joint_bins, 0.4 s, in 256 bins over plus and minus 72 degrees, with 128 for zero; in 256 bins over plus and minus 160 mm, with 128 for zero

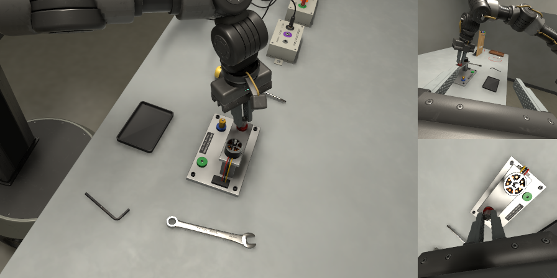R joints 109 0 -125 44 -68 32 5, 720 -137 952, 19 3 -98, -71 -69 -16, 14. L joints 47 39 -15 107 -64 25 -116, 534 154 1069, 13 -99 -7, -99 -13 -4, 110. Torso joints 638. Camera 699 -660 1554, -5 60 -80, 97 21 10

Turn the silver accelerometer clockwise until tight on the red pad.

124 128 140 122 119 119 208 0 128 128 128 128 128 128 128 255 128
